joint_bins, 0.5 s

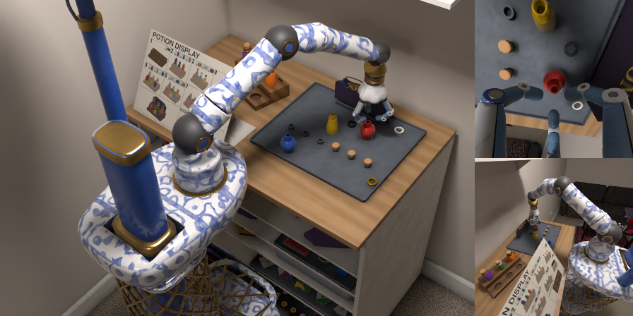R joints 15 55 -16 66 15 61 -14, 603 -234 94, -1 0 -100, 95 -31 -1, 36, tips 0 -26 132, 22 13 132, -22 13 132. Torso joints 587. Base. Camera -722 -920 1409, 50 49 -71, 64 -76 -7

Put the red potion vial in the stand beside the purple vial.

129 130 128 127 128 127 128 64 128 128 128 128 128 128 128 128 128 128 128 128 128
